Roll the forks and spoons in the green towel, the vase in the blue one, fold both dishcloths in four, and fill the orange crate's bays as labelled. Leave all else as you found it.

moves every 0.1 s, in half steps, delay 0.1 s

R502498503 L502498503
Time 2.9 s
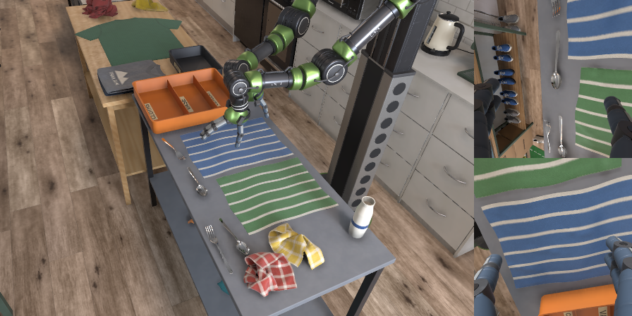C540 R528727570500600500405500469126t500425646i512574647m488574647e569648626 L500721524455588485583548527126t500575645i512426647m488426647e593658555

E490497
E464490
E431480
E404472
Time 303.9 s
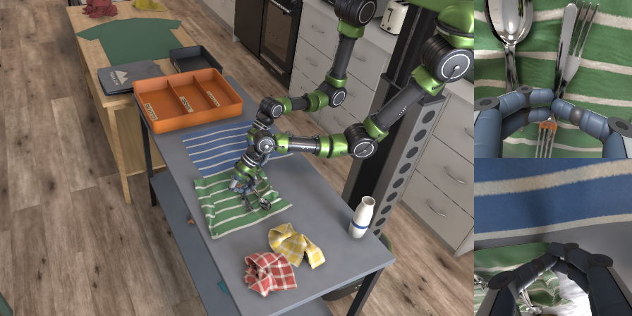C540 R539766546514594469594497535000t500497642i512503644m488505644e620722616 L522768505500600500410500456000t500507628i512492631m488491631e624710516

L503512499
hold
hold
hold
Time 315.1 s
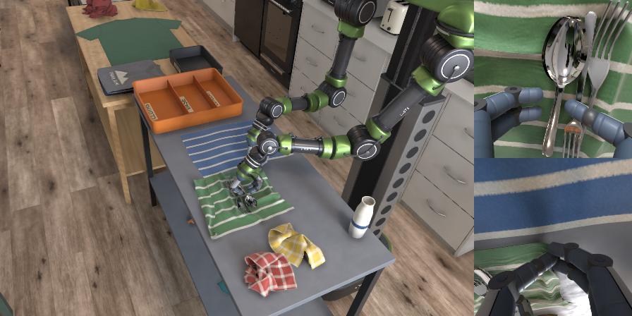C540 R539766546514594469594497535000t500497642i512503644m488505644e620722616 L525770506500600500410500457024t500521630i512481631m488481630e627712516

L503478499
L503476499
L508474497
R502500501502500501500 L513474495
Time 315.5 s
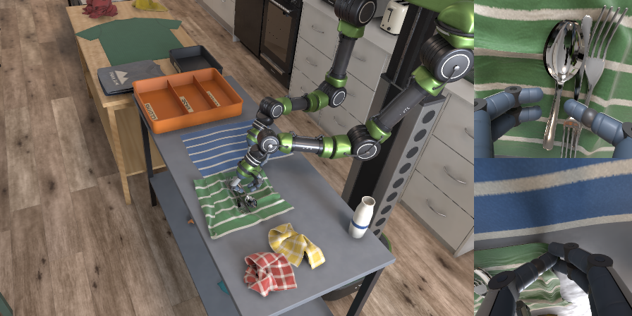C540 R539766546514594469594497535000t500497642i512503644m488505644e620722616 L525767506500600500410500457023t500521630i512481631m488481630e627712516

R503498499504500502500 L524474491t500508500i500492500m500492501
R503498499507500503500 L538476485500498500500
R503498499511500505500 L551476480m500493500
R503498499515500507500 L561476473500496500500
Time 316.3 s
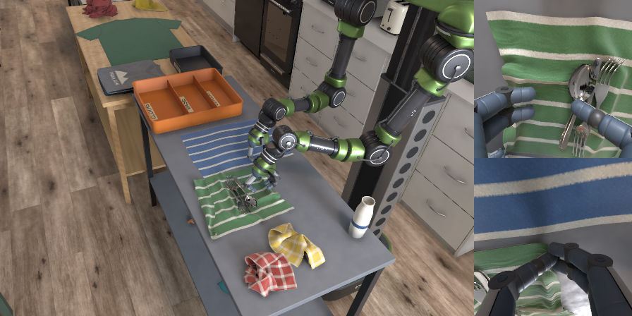C540 R539766546509597479594498534000t500497642i512503644m488505644e619722615 L539759499500600500411500455039t500529630i512472631m488473631e640717515

R503500499515500507500 L571476471501494498500
R503498499515500507500 L571476471
R503498499513500506500 L557480478500496500500
L535488487500498500500
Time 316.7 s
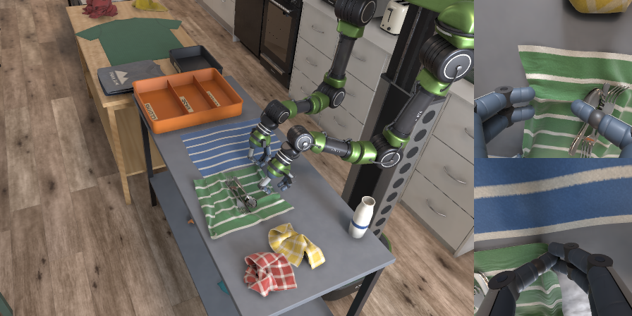C540 R539766546505599489594499534000t500497642i512503644m488505644e618722614 L552755494500600500412500452040t500529630i512472631m488472631e650720515

hold
hold
hold
hold
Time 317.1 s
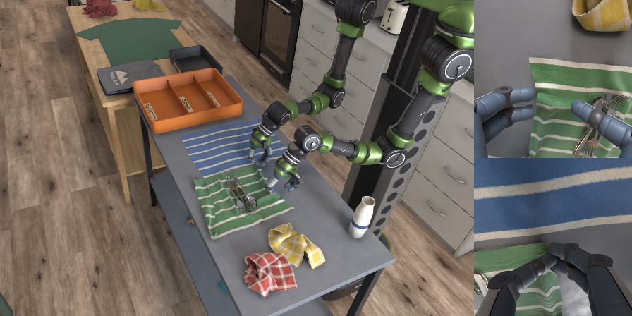C540 R540766545504600492594499534000t500497642i512503644m488505644e618722613 L556753492500600500413500452040t500529630i512472631m488472631e654720515

hold
Lt500502502i500498502m500498502
Lt500512510i500489510m500488510
Lt500529516i500472516m500472516
Lt500538513i500466513m500465514
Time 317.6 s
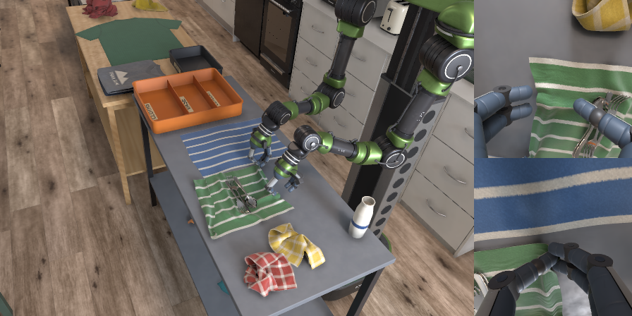C540 R540766545504600492594499534000t500497642i512503644m488505644e618722613 L556753492500600500413500452054t500536636i512465638m488465637e653720515

Lt500532506i500471506m500470507
Li500484501m500484501
Lt500509499i500489499m500490499
hold
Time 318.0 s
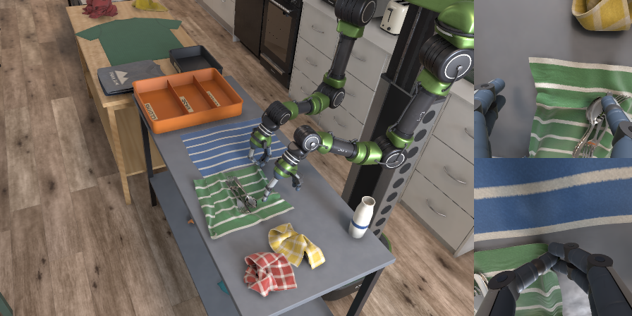C540 R539766545504600492594499534000t500497642i512503644m488505644e618722613 L556753492500600500413500452125t500573646i512431647m488431648e653720515

hold
L503502499500498500500t500491500i500510500m500509500
L505506498t500488500i500513500m500512500
L505508498500496500500t500489500i500511500m500511500
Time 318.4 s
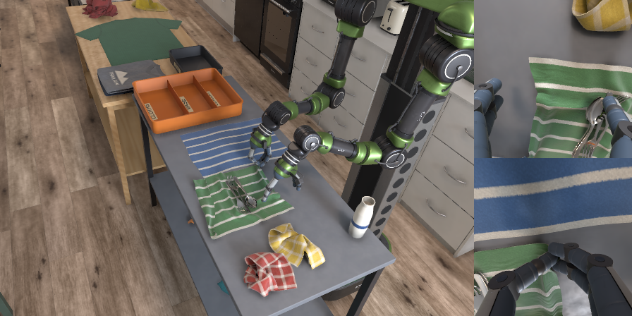C540 R539766545504600492594499534000t500497642i512503644m488505644e618722613 L556753492500600500413500451122t500571646i512432647m488432647e653720515

L507508499500496500500t500490499i500511499m500510499
L507508499500496500500t500489500i500511500m500511500
L507508499500496500500t500489500i500512500m500511500
L506506496500496500500t500489500i500512500m500511500
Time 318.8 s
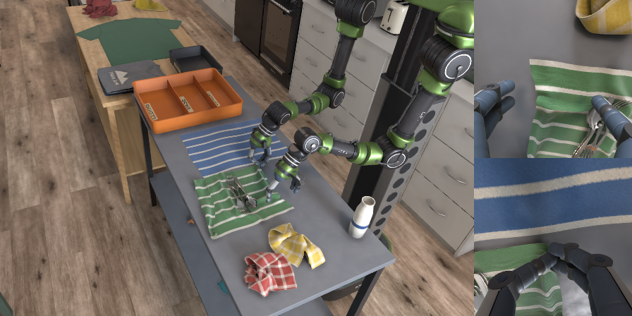C540 R540766545504600492594499534000t500497642i512503644m488505644e618722613 L557755492500600500414500449094t500557646i512446647m488446647e654721515

L506506496500496500500t500489500i500512500m500511500
L505506498500496500500t500489500i500512500m500511500
L507508499500496500500t500489500i500512500m500512500
L506508501500496500500t500489500i500512500m500512500
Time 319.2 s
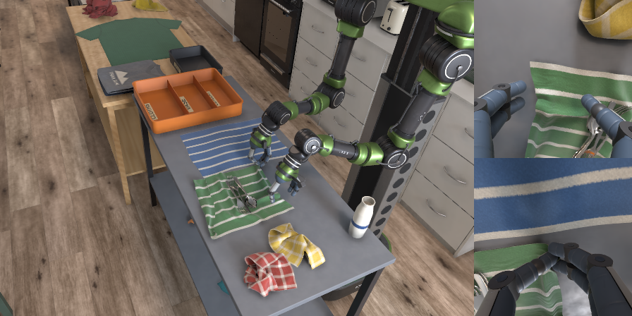C540 R539766545504600492594499534000t500497642i512503644m488505644e618722613 L557757491500600500415500447067t500543646i512460647m488458647e655721515

L505508498499496502500t500488500i500512500m500512500
L505506498499496502500t500488500i500512500m500512500
L505506498500496500500t500488500i500505500m500511500
L505508498500496500500t500494500i500505500m500506500
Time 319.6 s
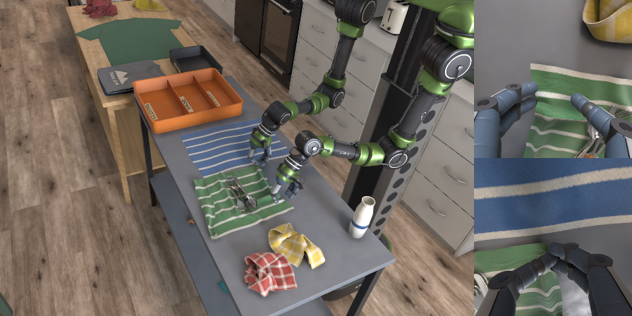C540 R540766545504600492594499534000t500497642i512503644m488505644e618722613 L558758491500600500417500445039t500529646i512474647m488472647e656721516

L505508498498496499500i500502500m500502500
L507508499498496499500t500495498i500506499m500504499
L507508499500496500500t500498500i500502500m500502500
L507508499500496500500t500496499i500502499m500503499
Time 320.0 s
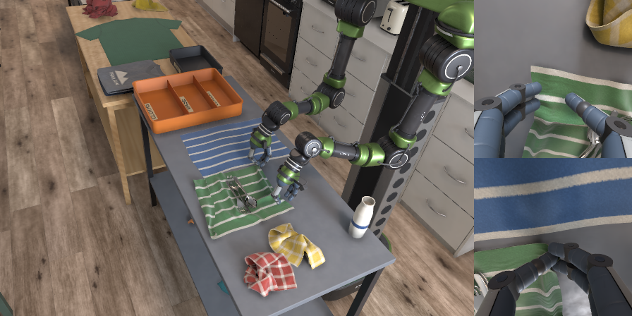C540 R539766545504600492594499534000t500497642i512503644m488505644e618722613 L559760490500600500418500443028t500523645i512478646m488478647e657721516

L505508498500496500500t500501500i500499500m500499500
L505508498500496500500t500501500m500499500
L505506498500496500500
L507506499500496500500
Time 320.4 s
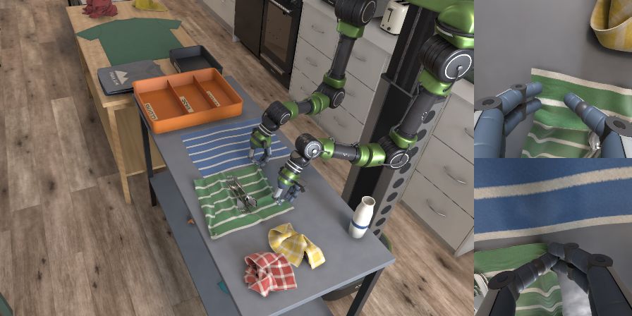C540 R540766545504600492594499534000t500497642i512503644m488505644e618722613 L560761490500600500419500441027t500523645i512478646m488478646e657721516

L507506499500496500500
L505508498500496500500
L505508498500496500500
L505508498499496502500
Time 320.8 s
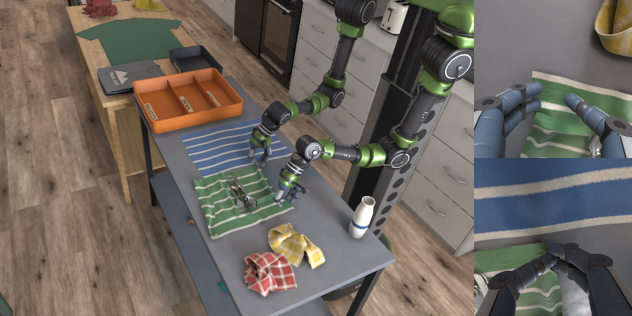C540 R540766545504600492594499534000t500497642i512503644m488505644e618722613 L561763489500600500421500439028t500523645i512478646m488478646e658721516

L505506498499496502500
L505506498
L503504499
L502504501
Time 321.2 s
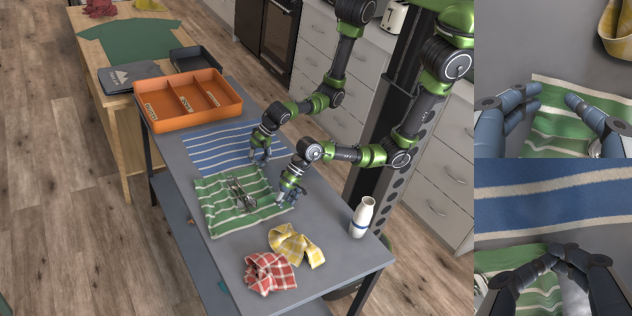C540 R540766545504600492594499534000t500497642i512503644m488505644e618722613 L561764489500600500422500437028t500523645i512478646m488478646e659721516

L502502501
L502502501
L502502501
L502504501
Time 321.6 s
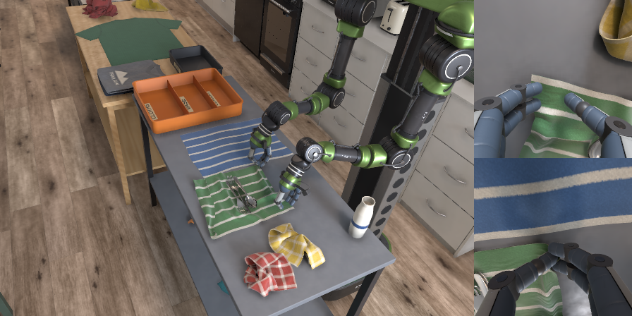C540 R539766545504600492594499534000t500497642i512503644m488505644e618722613 L561765489500600500422500437028t500523645i512478646m488478646e659721516

L502504501
L502506501
L502508501
L502510501
